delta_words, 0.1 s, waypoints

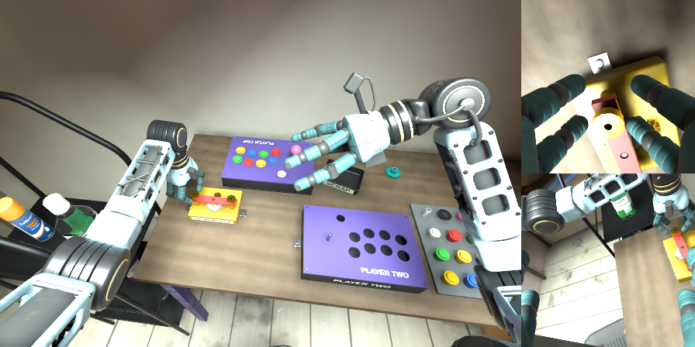R 66 301 283, -89 45 -4, 19 44 88, 112, tips 19 -66 131, 19 66 131, -19 66 131, -19 -66 131. L -212 598 423, -1 100 0, 43 0 90, 32, tips 19 24 131, 19 -24 131, -19 -24 131, -19 23 131. Base. Head -7 50. Camera 681, 0 77 64, 100 0 0

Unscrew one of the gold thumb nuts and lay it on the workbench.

R left 1 near 1 L right 7 down 1 away 8 cw 35 open 1t500500500i500500500m500500500r500500500 B499500500 E502500
